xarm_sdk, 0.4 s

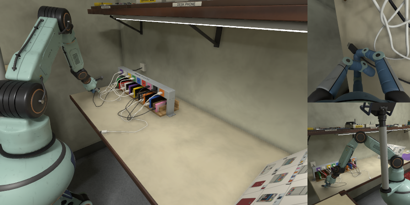R 398 514 26, 49 44 -76, -57 -50 -65, 11, tips 0 29 103, 5 -3 142, -5 -2 142. Base. Camera 7 -655 536, 55 70 -46, 79 -62 1
arm.set_servo_cartesian([398.1, 514.1, 25.6, -139.2, 0.1, -48.2])
arm.set_gripper_position(66)
arm.move_thumb(0.0, 28.9, 102.6)
arm.move_index(5.5, -2.5, 141.6)
arm.move_middle(-5.1, -2.3, 141.7)
base.move(0.0, 0.0, 0.0)

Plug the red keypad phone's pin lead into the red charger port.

arm.set_servo_cartesian([369.8, 449.8, 93.4, -140.0, 0.2, -53.2])
arm.set_gripper_position(84)
arm.move_thumb(0.0, 29.6, 102.5)
arm.move_index(-7.1, -3.8, 135.0)
arm.move_middle(7.1, -4.6, 134.9)
base.move(0.1, 0.0, 0.0)
